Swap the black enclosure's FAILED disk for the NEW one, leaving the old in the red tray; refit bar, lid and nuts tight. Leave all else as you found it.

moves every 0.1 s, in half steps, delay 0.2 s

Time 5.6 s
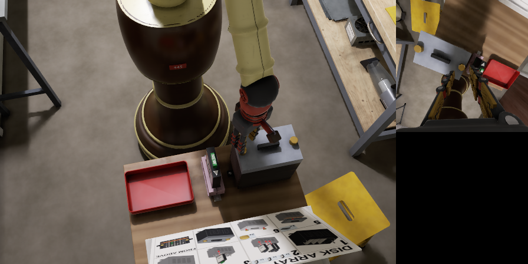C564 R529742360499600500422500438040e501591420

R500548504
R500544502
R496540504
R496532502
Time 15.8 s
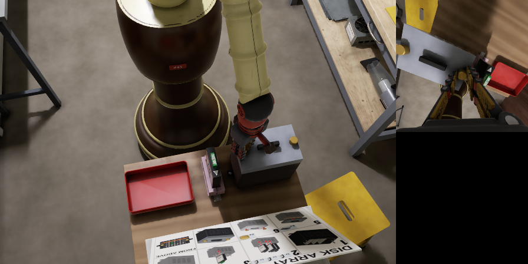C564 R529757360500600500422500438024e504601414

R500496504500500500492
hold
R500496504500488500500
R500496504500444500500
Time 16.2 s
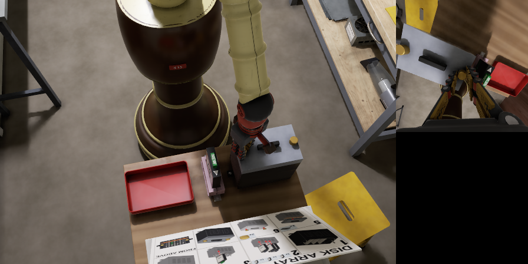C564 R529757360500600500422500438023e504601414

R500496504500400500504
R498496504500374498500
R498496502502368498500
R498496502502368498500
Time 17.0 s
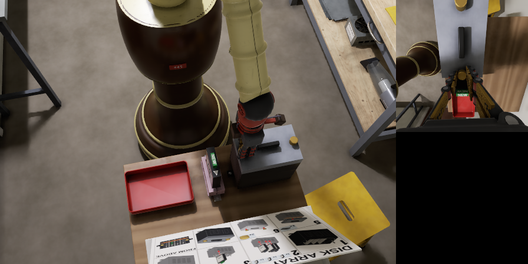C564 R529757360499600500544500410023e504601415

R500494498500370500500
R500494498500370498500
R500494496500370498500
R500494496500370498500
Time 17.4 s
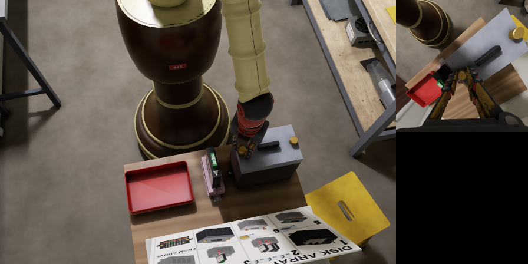C564 R529757361499600500598501478023e504601415

R502494496498370498500
R502494496500370498500
R504494498500370496500
R504494498500370496500
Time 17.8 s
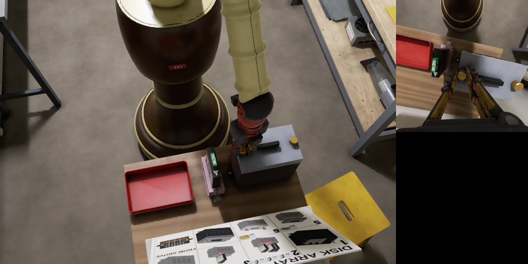C564 R529757360499600500584501554023e504602415

R504494498500370496500
R504492500500370498500
R504492500502370498500
R504492500502370496500
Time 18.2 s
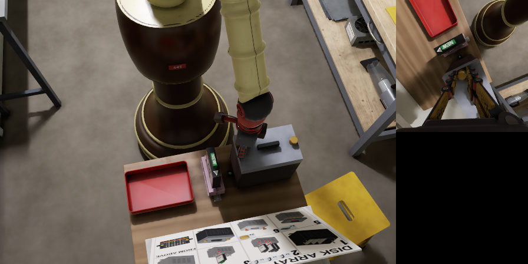C564 R528757360499600500510500599024e504602415

R504492502502370496500
R504492502500370496500
R504492502500370498500
R504492502502370498500
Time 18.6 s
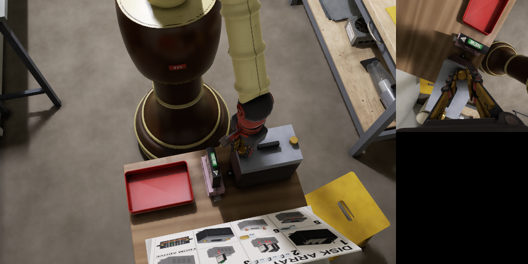C564 R529757360499600500421499562024e503601415

R502492504502380498500
R502492504502424498500
R502492504500470498500
hold
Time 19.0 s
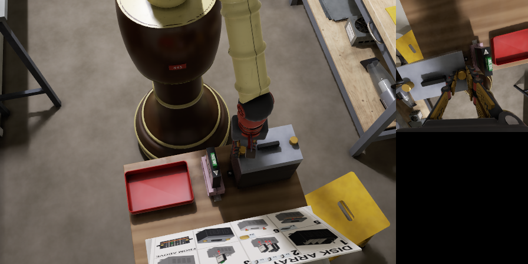C564 R529757360499600500402499482024e503602415

hold
R498496502500500500500
hold
hold
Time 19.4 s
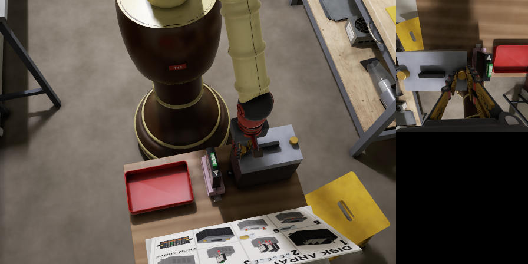C564 R529757360500600500403500476024e503601415

hold
R498496502500500500500
hold
hold
hold
R498496502500500500510
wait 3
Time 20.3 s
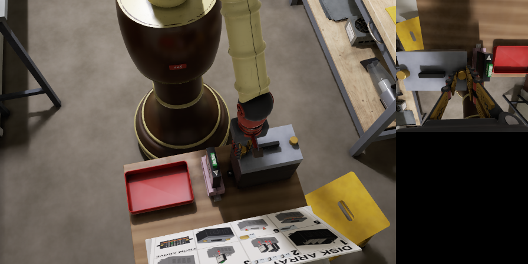C564 R529757360500600500403500475024e503602415

hold
hold
R498498502500502500500
R498496502500534500500
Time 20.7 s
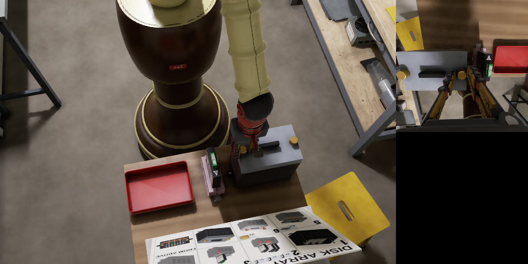C564 R529756360500600500403500475034e503602415

R500494502500576500500
R502492502498606500500
R500494504498620500500
R498496504498628502500
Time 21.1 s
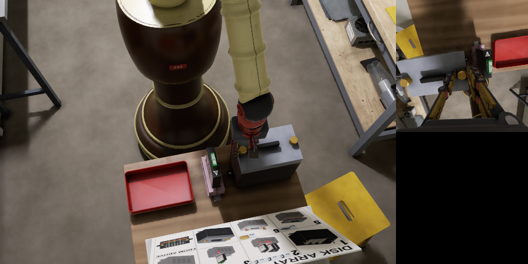C564 R529756360500600500400500499034e503602415

R498498502500630502500
R498498502500630500500
R498498502498630500500
R496496502498630500500
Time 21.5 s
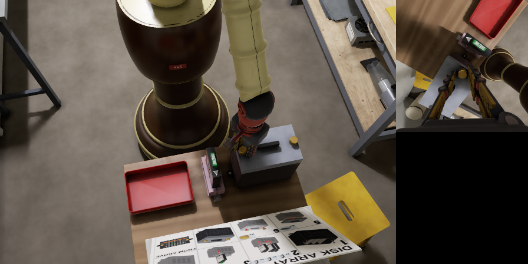C564 R529756360499600500434500575034e503602416

R498496502500630500500
R498496502500630500500
R498498502500630502500
R498498502500630502500
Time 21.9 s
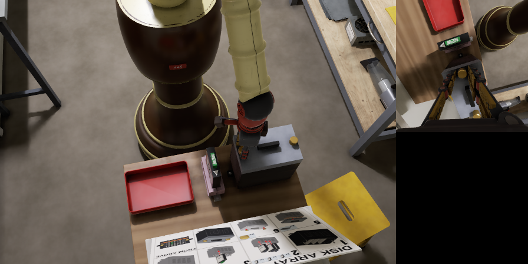C564 R529756360500600500528500596034e503602416

R498498502498630502500
R498496502498630500500
R498496502498630500500
R496496504500630500500
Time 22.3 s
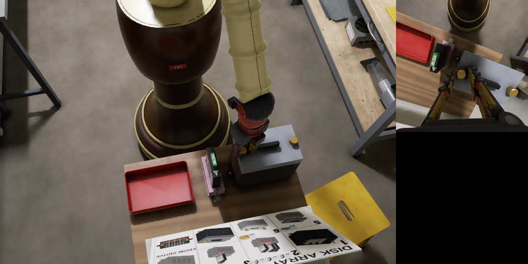C564 R529757360499600500593501537034e503602416

R498498504500630500500
R498498502500630500500
R498498502498630502500
R498496502498630502500
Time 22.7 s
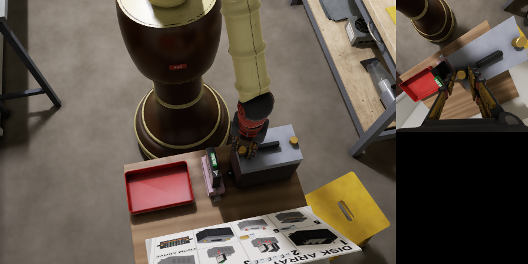C564 R529756360500600500587500451034e503602416

R500496502498630500500
R498496502498630500500
R498496502500630500500
R498496502500630500500
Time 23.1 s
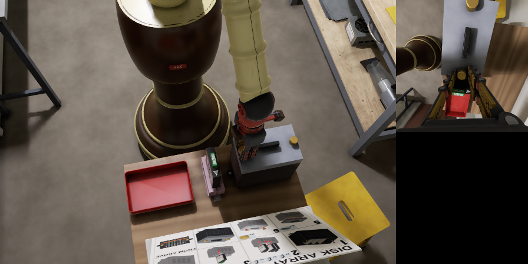C564 R530757360500600500515500401034e503602416

R498498502498630502500
R498498502498606502483
R498496502500560500500
hold
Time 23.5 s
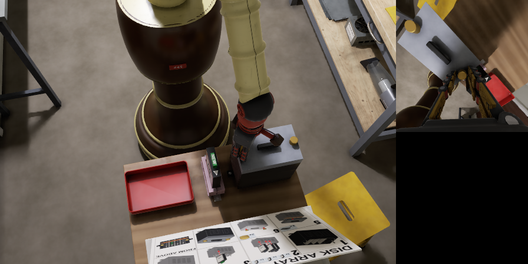C564 R529757360500600500441500419034e503602416

R496496502500502500500
hold
hold
R500498504
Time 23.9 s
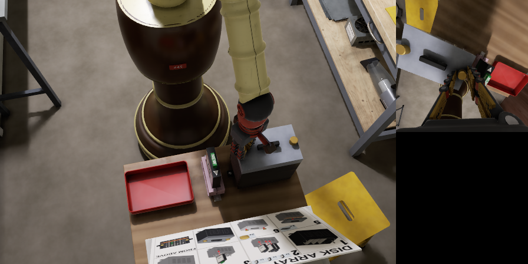C564 R529757360500600500422500438024e503602416

hold
hold
hold
R500498504500478500500
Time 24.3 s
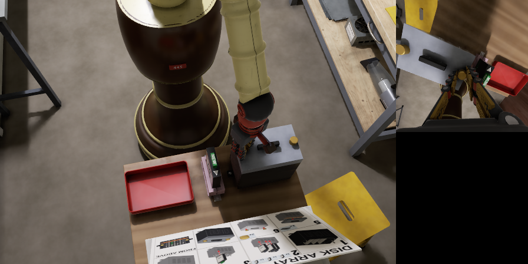C564 R529757360499600500422500438024e503602416

R500496504500430498500
R500496504500390498500
R500496502502372498500
R498496502502368498500
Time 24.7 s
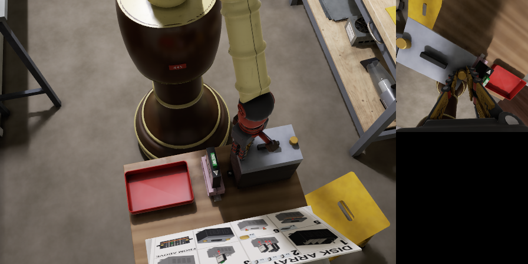C564 R529757360499600500443499418024e503602416

R498496502502368498500
R498496502502368498500
R498496500502370498500
R498496500502370498500
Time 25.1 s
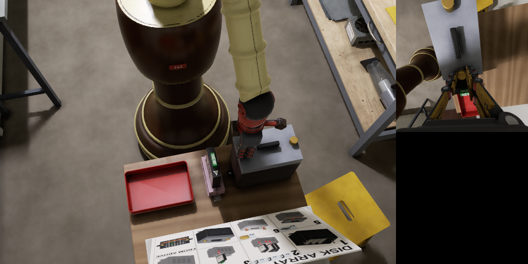C564 R529757360499600500518500402024e503602416

R498494498502370498500
R500494498500370500500
R500494498500370500500
R500494498500370498500
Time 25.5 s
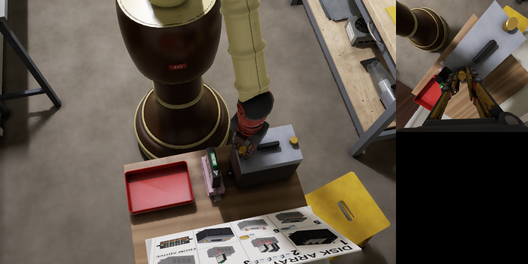C564 R529757361500600500593500463023e503603416

R502494496500370498500
R502494496500370498500
R502494498500370498500
R504494498500370498500
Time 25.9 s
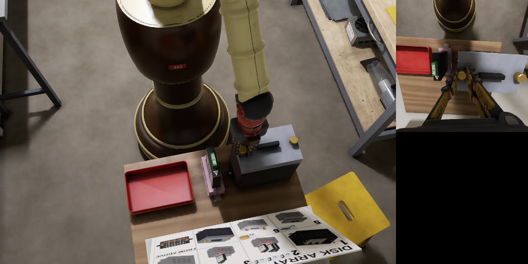C564 R529756360499600500587500550023e503603416

R504494498500370498500
R504494498500370496500
R504494500500370496500
R504492500500370496500
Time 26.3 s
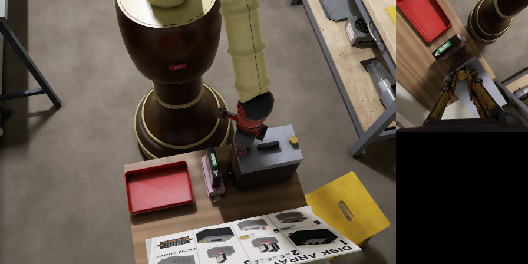C564 R529756360499600500515500599023e503603416

R504492500500368498500
R504492502502368498504
R504492502502370498500
R504492502502370498500
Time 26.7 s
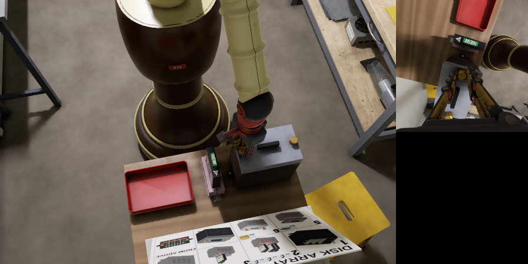C564 R529756360499600500431500573023e503603417

R502492502502370498500
R502492502502392498500
R502492502502440498500
R502492502500480498500
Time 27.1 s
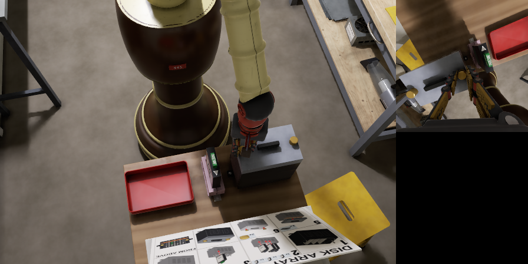C564 R529756360499600500400499492023e503603417

hold
hold
R498496502500500500500
hold
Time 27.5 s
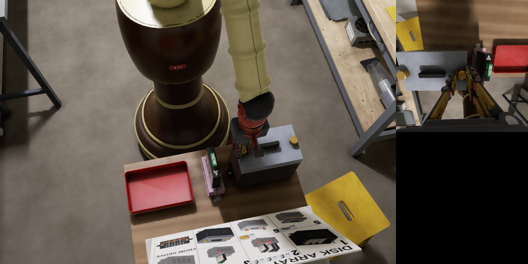C564 R529756360499600500403499476023e503603417

hold
hold
R498496502500500500500
hold
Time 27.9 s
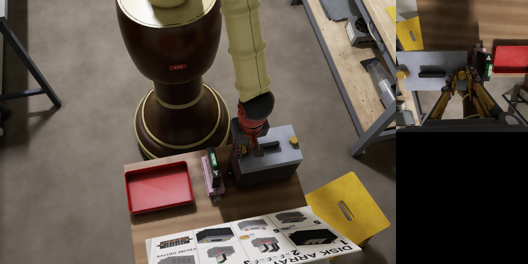C564 R529756360499600500403499475023e503603417

hold
hold
hold
R498496502500500500510
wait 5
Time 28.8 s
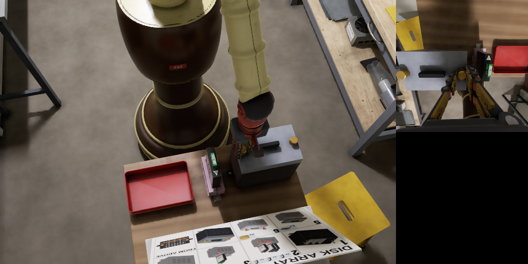C564 R529756360499600500403499475025e503603417

hold
hold
R498496502500530500500
R500494502500578500500
R500494502498614500500
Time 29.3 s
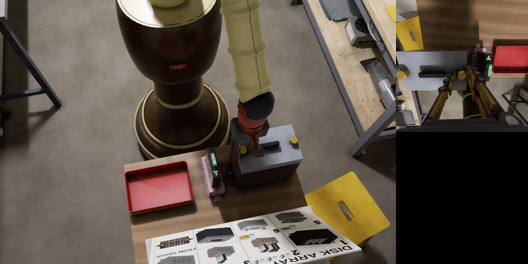C564 R529756360499600500403499475034e503603417

R500494504498628500500
R498496504498630500500
R498496502498630500500
R498498500500630500500
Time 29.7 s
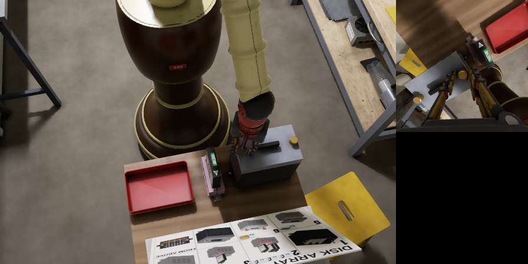C564 R529756360500600500414500551034e502602417

R498496502500630500500
R498496502500630502500
R498496502498630502500
R498498502498630502500
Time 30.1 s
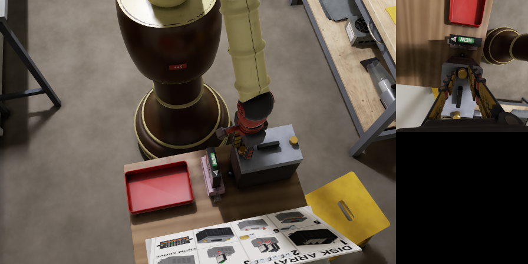C564 R529756360500600500475500597034e502603417

R498498502498630500500
R498496502500630500500
R498496502500630500500
R498498502500630500500
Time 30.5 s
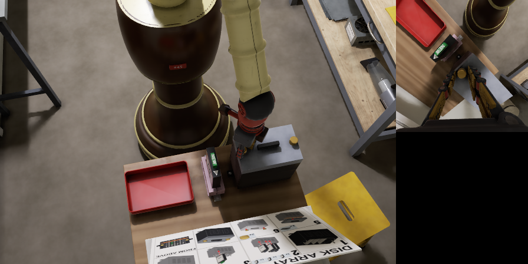C564 R530756360500600500569501573034e502603417

R498498502498630500500
R498496502498630502500
R498496502500630502500
R498496502500630500500
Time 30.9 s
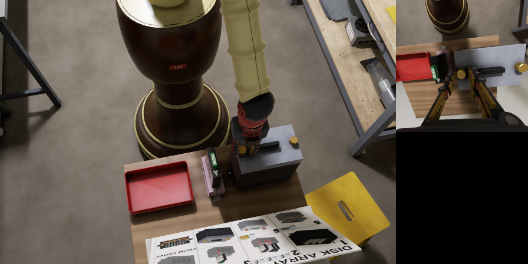C564 R529756360500600500600500491034e502603417

R498498502498630500500
R498496502498630500500
R498498504498630502500
R498496502498630502500
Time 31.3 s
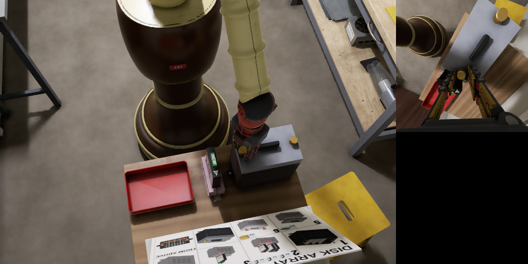C564 R529756360500600500564500423034e502603417

R498498502500630500500
R498496500498630500500
R498498502498630500500
R498496502498602500484
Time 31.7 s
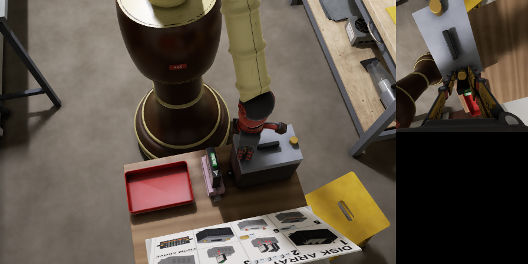C564 R529756360500600500469500405034e502603417

R498496504500554500500
R498496502500516500500
hold
R498498502
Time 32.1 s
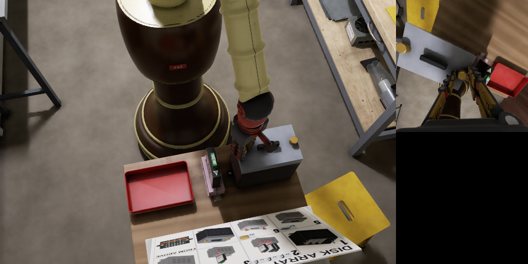C564 R529756360500600500422500438034e502603417

hold
hold
hold
hold
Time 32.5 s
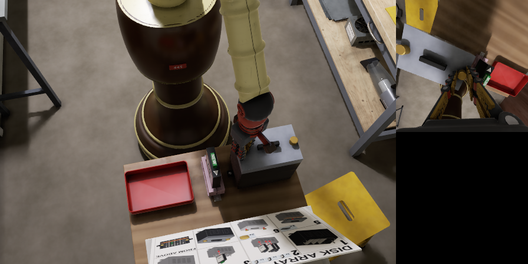C564 R529756360500600500422500438024e502603417

R500496504500500500492
R500496504500474500500
R500496504502426500500
R498496504502386500500
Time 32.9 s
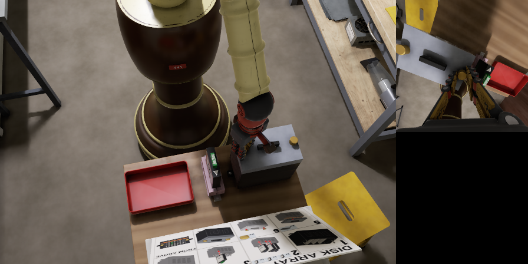C564 R529756360500600500422500437024e502603417

R498496504502370498500
R498496504502368498500
R498496502502370498500
R498494502502370498500
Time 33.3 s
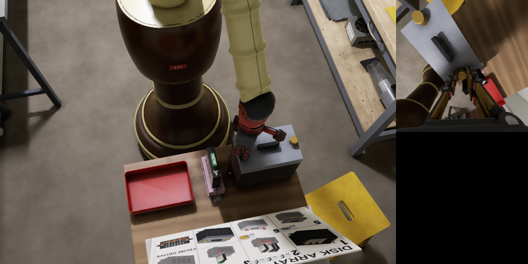C564 R530756360499600500487500401024e502603418

R498494500502370498500
R498494500502370498500
R498494498502370498500
R498494498502370500500
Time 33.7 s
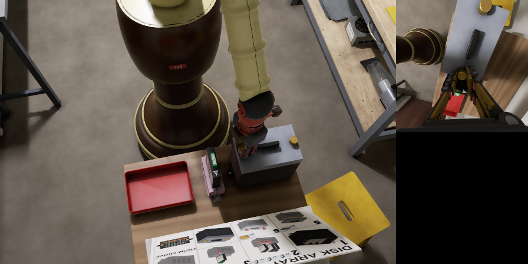C564 R529756360500600500570500428024e502603418

R500494496500370500500
R500494496500370500500
R502494496500370498500
R502494496500370498500
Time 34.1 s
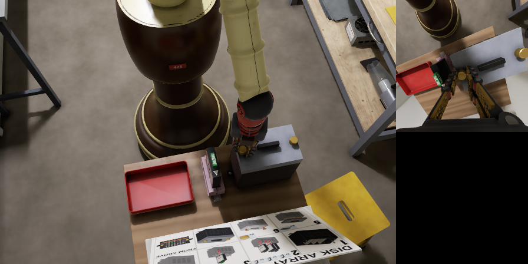C564 R529756361500600500600500498023e502603417

R502494496500370498500
R504494498500370498500
R504492498500370496500
R504492498500368496500
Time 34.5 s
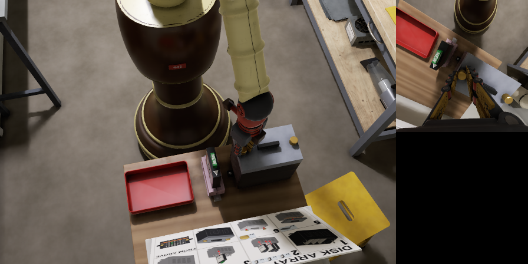C564 R529756360499600501555500584023e502604417

R504492500500368496500
R504492500500370496500
R504492502502370496504
R504492502502370498500
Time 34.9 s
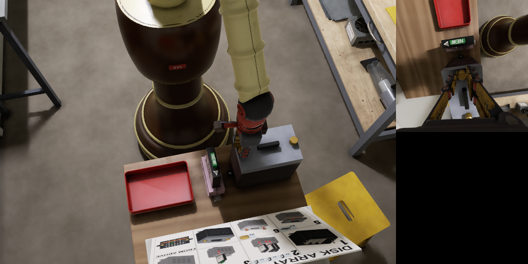C564 R529756360499600500479500598023e502603418

R504492502500370498500
R504492502502370498500
R504492504502370498500
R502492504502396498500
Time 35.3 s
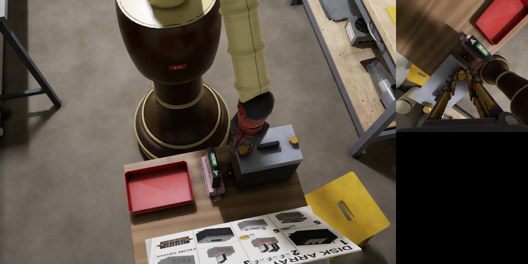C564 R529756360499600500410499544023e502603418

R502492504500444498500
hold
hold
hold
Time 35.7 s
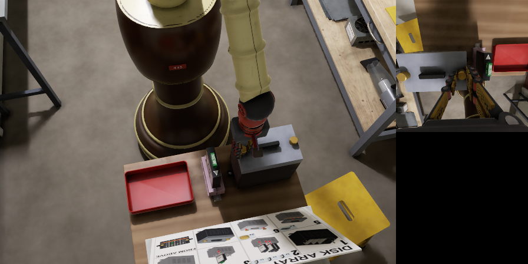C564 R529756360499600499403499477023e502603418

R498496502500500500500
hold
hold
hold
R498496502500500500500
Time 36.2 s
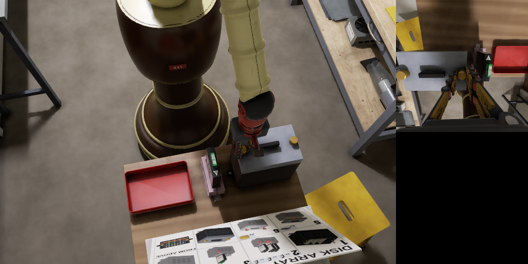C564 R529756360499600499403499476023e502603418

hold
hold
hold
R498496502500500500510
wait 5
